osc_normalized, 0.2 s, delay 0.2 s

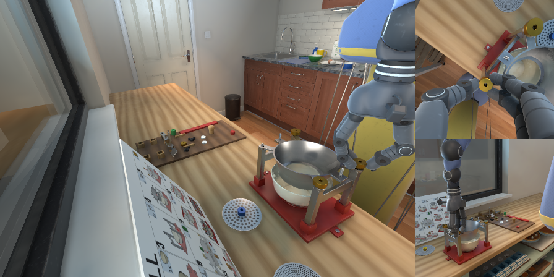R 559 132 175, -1 0 -100, 46 -89 0, 15, tips 0 -21 176, 15 18 178, -15 15 177. Base. Camera 1030 261 455, -44 -75 -49, -84 54 -6

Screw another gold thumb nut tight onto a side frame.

[0.011, 0.002, 0.003, -0.005, -0.001, -0.610, 1.00, 0.000, 0.000, 0.000, 0.000, 0.000, 0.000, 0.000, 0.000, 0.000, 0.000, 0.000, 0.000]
